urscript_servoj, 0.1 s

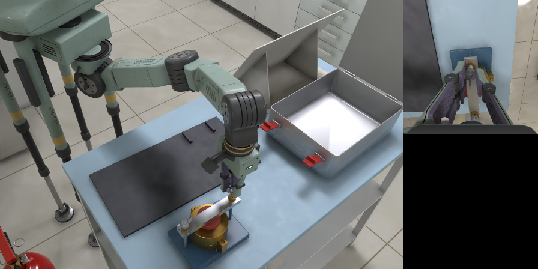R joints -10 111 79 49 80 112 74, 828 -172 161, 0 0 -100, 89 -45 0, 15. Torso joints 573. Base. Camera 1025 -643 862, -36 59 -72, 85 53 1
servoj([-0.1815, 1.9422, 1.3819, 0.8543, 1.3988, 1.9531, 1.2962])
rq_move(222)
set_torso([0.573])
set_base([0.000, 0.000, 0.0000])

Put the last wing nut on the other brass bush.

servoj([-0.1884, 1.9340, 1.3814, 0.8681, 1.3974, 1.9465, 1.2896])
rq_move(255)
